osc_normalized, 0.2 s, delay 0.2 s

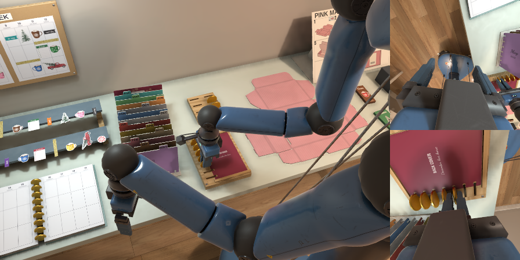R 351 -215 48, 0 0 -100, -49 87 0, 13. L 505 92 214, 0 0 -100, 0 -100 0, 94. Base. Camera 304 477 1035, 8 -64 -77, -99 -17 3

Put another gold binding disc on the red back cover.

[0.000, -0.060, 0.148, 0.000, 0.000, 0.000, 0.62, 0.000, 0.000, 0.000, 0.000, 0.000, 0.000, -1.00, 0.000, 0.000, 0.000]
